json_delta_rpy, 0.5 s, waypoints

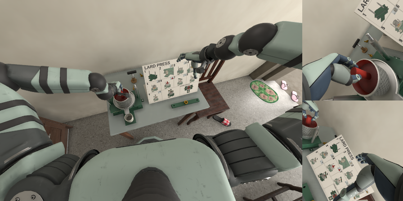R 450 -235 349, 0 0 -100, 91 41 0, 81, tips 13 -25 94, 17 104 95, 4 104 96, -10 104 93. L 460 135 196, 3 -1 -100, -100 4 -3, 16, tips 13 -24 105, 20 -52 106, 6 -53 105, -8 -36 47. Base. Head -8 64. Camera 116 -9 739, 43 -6 -90, -14 -99 0

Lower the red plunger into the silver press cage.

{"right": {"position": {"x": -0.1, "y": 0.1, "z": 0.1}, "thumb": {"thumb_x": -0.1, "thumb_y": 0.1, "thumb_z": 0.0}, "index": {"index_x": -0.1, "index_y": 0.0, "index_z": 0.0}, "middle": {"middle_x": 0.0, "middle_y": 0.0, "middle_z": -0.1}, "ring": {"ring_x": 0.1, "ring_y": 0.0, "ring_z": -0.1}}, "left": {"position": {"x": -0.4, "y": 0.5, "z": -12.8}, "grip": 0.01, "thumb": {"thumb_x": 2.7, "thumb_y": -21.2, "thumb_z": -7.1}, "index": {"index_x": -2.5, "index_y": 11.9, "index_z": -4.1}, "middle": {"middle_x": -0.4, "middle_y": 9.7, "middle_z": -4.0}, "ring": {"ring_x": 0.0, "ring_y": 0.0, "ring_z": -0.1}}, "head": {"pan": 0.0, "tilt": -0.1}}
